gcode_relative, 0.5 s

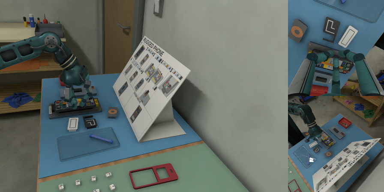R 468 -49 63, 0 0 -100, -87 49 0, 15, tips 0 -16 152, 14 8 152, -13 8 152. Base. Camera 192 -693 498, 61 62 -49, 75 -66 9

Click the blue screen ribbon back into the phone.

G91 G1 X2.2 Y-108.0 Z-14.1 A-2.1 B-3.8 C-19.5 S14.5
